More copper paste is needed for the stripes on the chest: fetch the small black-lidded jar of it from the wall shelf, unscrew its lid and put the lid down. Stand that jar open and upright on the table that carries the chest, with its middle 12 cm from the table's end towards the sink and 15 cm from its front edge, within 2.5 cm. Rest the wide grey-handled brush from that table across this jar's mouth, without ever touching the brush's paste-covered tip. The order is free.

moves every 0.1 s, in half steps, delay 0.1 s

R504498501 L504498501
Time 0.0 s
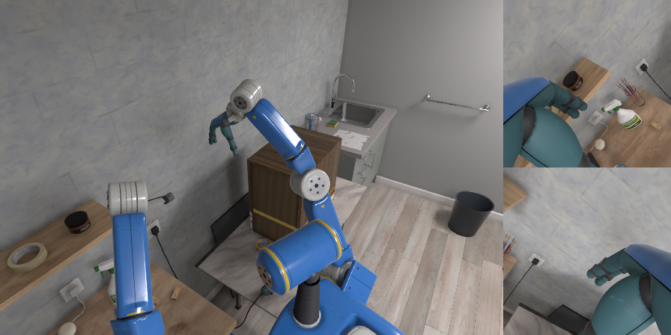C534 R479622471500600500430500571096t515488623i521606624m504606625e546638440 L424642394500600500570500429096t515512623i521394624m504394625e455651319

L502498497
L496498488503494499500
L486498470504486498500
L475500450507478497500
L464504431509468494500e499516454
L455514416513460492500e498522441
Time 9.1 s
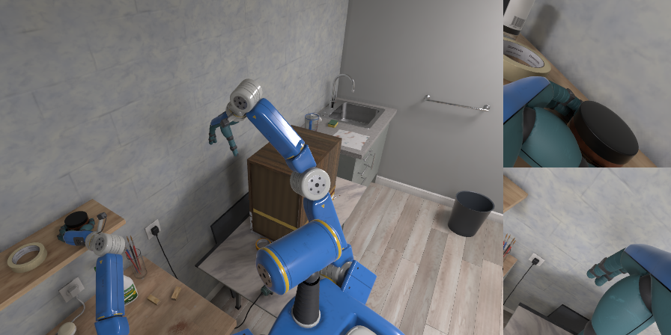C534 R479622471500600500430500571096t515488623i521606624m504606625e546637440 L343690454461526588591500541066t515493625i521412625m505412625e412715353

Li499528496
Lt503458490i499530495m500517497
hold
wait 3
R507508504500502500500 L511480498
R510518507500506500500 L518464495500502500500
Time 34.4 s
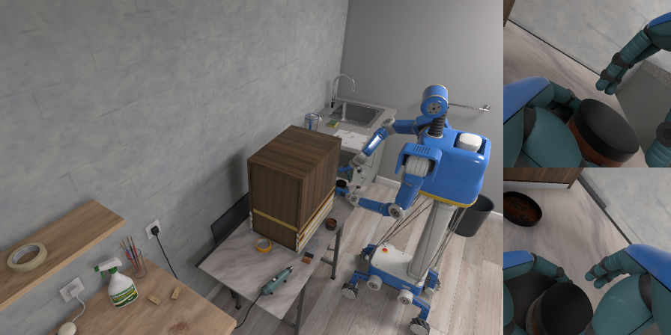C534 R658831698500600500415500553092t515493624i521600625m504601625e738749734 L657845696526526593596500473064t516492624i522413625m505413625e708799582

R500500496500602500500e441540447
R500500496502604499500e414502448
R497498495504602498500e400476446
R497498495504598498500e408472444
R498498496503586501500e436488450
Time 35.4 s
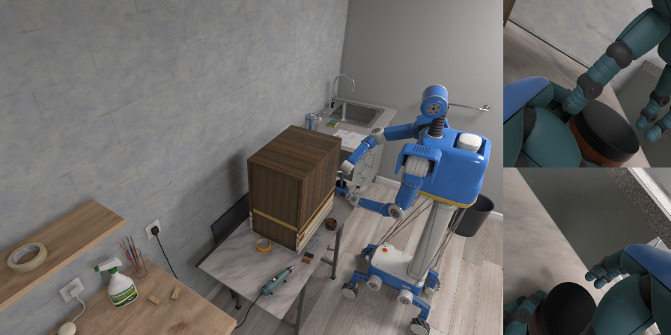C534 R658834698500600500531500595090t515495624i521599625m504600625e714752715 L657845696526526593596500473064t516492624i522413625m505413625e708800582

R502512499500506500500t500499500m500498500
Rm500499500
hold
Rt500504500i500495500m500495500
hold
Ri500495500m500495500
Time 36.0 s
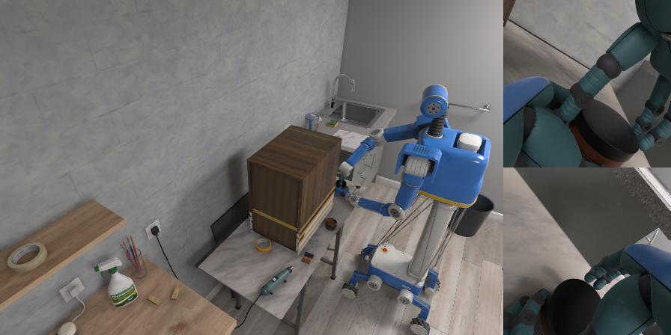C534 R658837698500600500535500594083t515498625i521595626m504596625e713753712 L657845696526526593596500473064t516492624i522413625m505413625e708799582

Rt500503500i500496500m500495500
Rt500503500i500495500m500495500
Rt500503500i500495500m500495500
Rt500498500i500495500m500495500
Ri500495500m500495500
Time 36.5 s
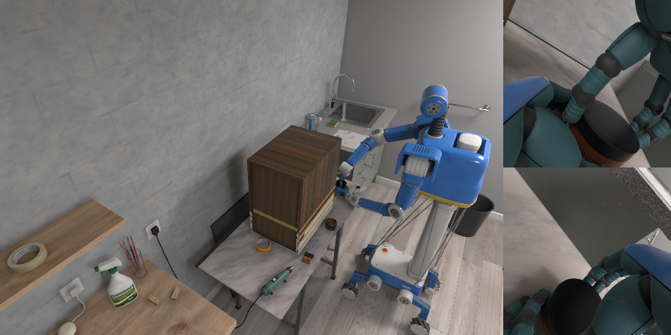C534 R657837698500600500535500594073t515501625i521588625m504589625e713753712 L657845696526526593596500473064t516492624i522413625m505413625e708799582

Ri500501500m500495500
R501498497t500501500i500499500m500499500
Rt501518500i500489499m500495499
Rt502535498i499478498m500489498
Rt503543494i499472495m500485497
hold
R502496499500498500500t503543493i499470495m501483497
R502496499500486500500
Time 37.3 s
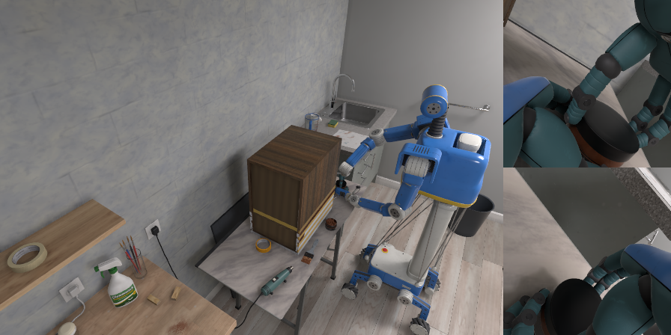C534 R657837698500600500535500594067t515503625i521585625m504585625e713753712 L657845696526526593596500473064t516492624i522413625m505413625e708799582

R502496499500470500500m501484497
R502496499500452500500
R502496499500436500500
R502496499500424500500
R502496499500418500500
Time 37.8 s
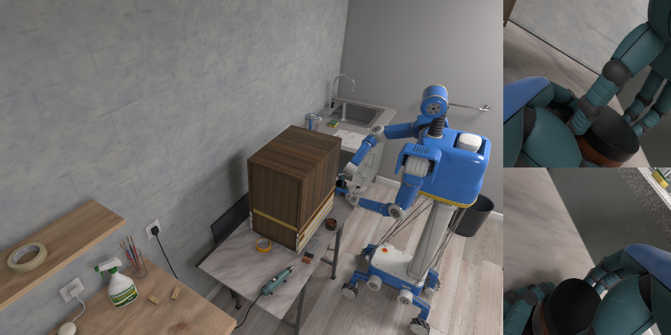C534 R657837698500600500497500600067t516503625i521585625m504584625e714750717 L657845696526526593596500473064t516492624i522414625m505413625e708799582

R502496499500416500500
R501496497500416500500
R501496497498414501500
R504496498498416501500t500542493
R504496498500414500500
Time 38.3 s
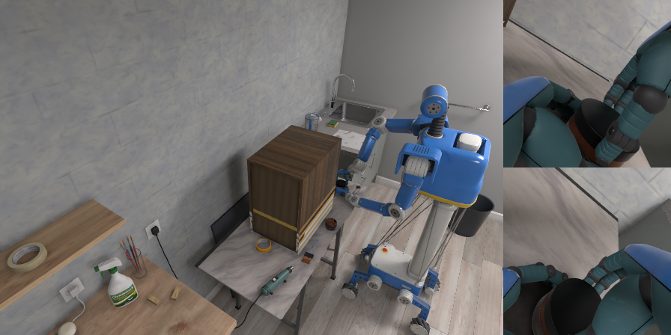C534 R657836698500600500430500571067t516503625i521585625m504584625e720739727 L657845696526526593596500473064t516492624i522414625m505413625e709799582

R504496498500416500500
R504496498499416498500e535478529
R502498499499414498500e542492528
R503498501497414499500e533496521
R504498500497416499500e513480511
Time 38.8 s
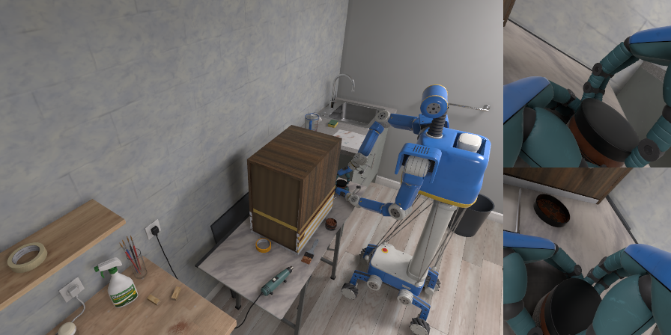C534 R657836697500600501400500496067t515504625i521586625m504585625e729731736 L658845696526526593596500473064t516492624i522414625m505413625e709799582

R504498498499416498500e476466492
R501498497500414500500
R499498498498416501500e412436447
R498496501499416498500
R498496501502416499500
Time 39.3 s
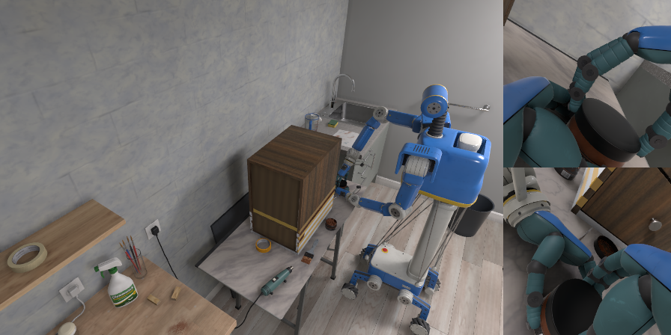C534 R658836697499600500425499434067t514504625i521585625m504585625e720722732 L658845696526526593596500473064t515492624i522414625m505413625e709799582

R498496501502418499500
R501496502502426499500
R501496502501438497500
R500496500502454499500
R500496500500470500500
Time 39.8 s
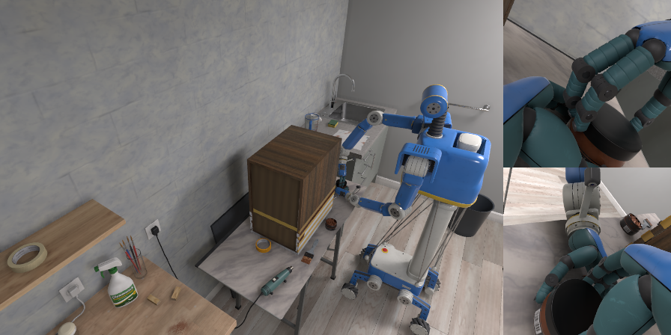C534 R658836697500600500480500402067t513504625i522586625m504585625e705720717 L658845697526526593596500473064t515492624i522414625m505413625e708799582

R500492500500486500500
R500490500
Rt505542493
hold
hold
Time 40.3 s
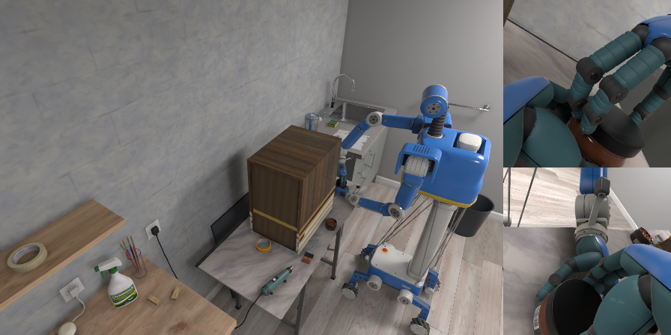C534 R658835698500600500491500400067t513504625i522585625m504585625e703721715 L658845697526526593596500473064t515492624i522414625m505413625e708799582

R500478500 L501498497
R501462502 Lt502467494i498522497m500511498e492502497
R495462507500510500500 Lt501489500i499507500m500504500
R489472513500518500500 Lt500501500i500499500m500499500
R481486524500528500500 Lt500503500i501497500m500497500
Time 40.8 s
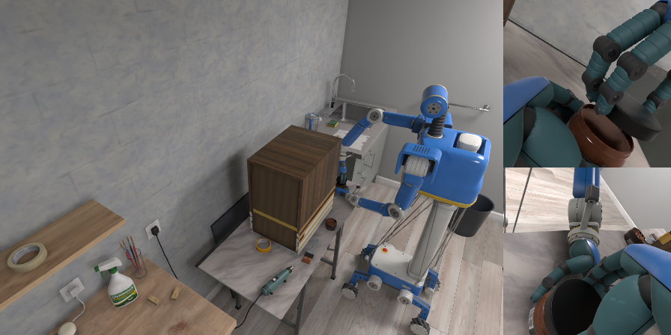C534 R657829699500600500486500401067t515504625i522585625m504585625e704716716 L658845696526526593596500473066t516494624i521413625m505413625e708799582

R476496533500536500500 Lt500504500i501495500m500495500
R475502535498538501500 Lt500516499i500484500m500483500
R474500536500538500500 L501496497t500517498m500479499
R475500535500538500500 L497490486t500511499m499479498
R474500536501538502500 L492482468t500502500m499489498
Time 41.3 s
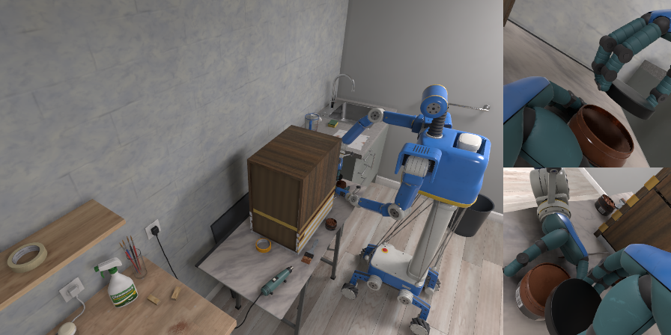C534 R650829709501600500453500412067t515504625i522585625m504585625e707717720 L657844696526526593596500473096t515512623i522397625m505391625e707800580

R475500533501540502500 L487472453m499502500
R475500533501540502500 L487468444t500498501i499499500m500509501
R475502535500538500500 L488466438498502501500m500509501
R475502535500538500500 L492464437493502504500t500497501i500502500m500507501
R476508533500538500500 L502462434484504508500t500495502i500502501m500502501
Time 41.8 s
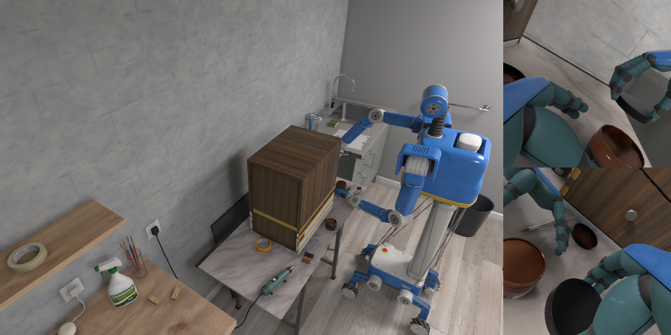C534 R644830717500600499428500430067t515504625i522585625m504585625e709719722 L654838683526528592596500472096t515510624i521397625m504396625e702799566

R481518528501536502500 L512462433477506512500t500486503i500508502m500504501
R489538517501534502500 L518462430473508514500t500495501i500503501m500502500
R495552507503530501500 L519466432472510515500t500486502i500510502m500506500
R500554500500522500500 L520466431470510516500t500503498i500500498m500504499e392420435
R500542500500514500500 L520466434467508515500t500503498i500499498m500504499e406420450
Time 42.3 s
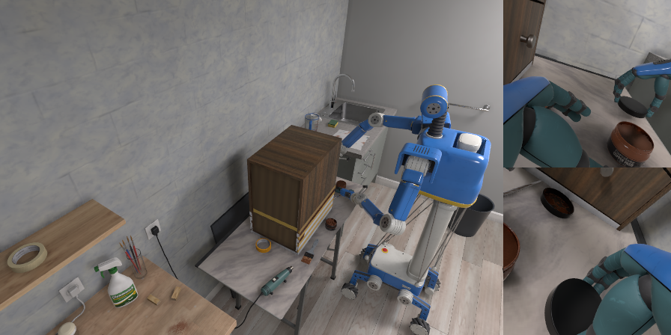C534 R640840722500600500410500456067t515504625i522585625m504585625e710729722 L658829664527553580594505466076t516496626i521407627m504403626e674783537

R502530499 L521466433467508515500t500505498i500497498m500504500e423422456
R502518499501504502500t503532497i498477497m500488498 L522468434469510514500t500499499i500503499m500505500e440428463
R503508501t501511501i499492500m500496500 L521470440473508514500t500495501i500505501m500503501e453438470
Rt500499500i500501500m500501500 L517474451477506512500t500484501i500511501m500506500e465448480
Rt499497500i501503500m500504500 L513480464482506509500t500496500i500504500m500502500e476462488
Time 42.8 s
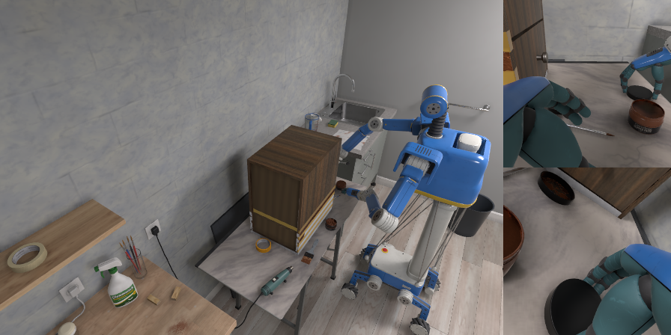C534 R640845722500600500409500459069t515501625i521586625m504585625e711734721 L662823647523575562591506459071t516495625i521410626m504409626e660766528

Rt499496500i501505500m500506500 L508486476488504506500t500489500i500508500m500504500
Rt500490499i500515500m500517500 L505492488493502504500t499507499i500496499m500499500
Ri499513500m500519500
Rt501497499i499507499m501517499
Rm501509499 L503498501i500498500
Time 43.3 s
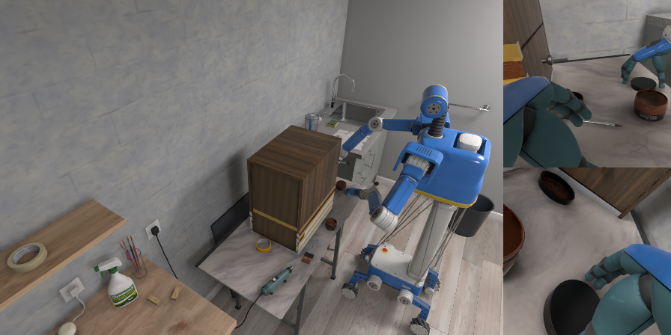C534 R640845723500600500409500459096t515492624i521601625m504604625e711734721 L663822643522579557590506457071t515496625i521410625m504410625e658763527

Rt500502500
Rm500501500
Rm500498500
R503496501m500496500 L503498501
Rm500494501 L502498504
Rm500495501
Rm499496501 L503496501
